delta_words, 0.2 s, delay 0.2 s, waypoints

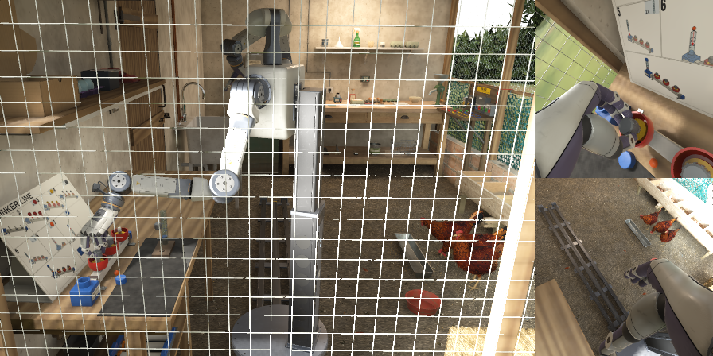R -141 221 2011, -34 92 19, 82 18 55, 96, tips 15 -12 123, 21 106 124, 4 106 125, -13 107 122, -28 104 102. L -520 621 1172, 1 100 0, 52 -1 85, 20, tips 16 -29 124, 23 -64 125, 6 -63 125, -10 -42 56, -22 -41 51. Base. Camera 1571, 0 31 95, 100 -1 0

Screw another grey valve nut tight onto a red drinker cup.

R right 0 tipaway 1 tipleft 1 L left 1 away 1 cw 47 close 14t501483495i499508497m500509496r499498499l500500500 B500500500
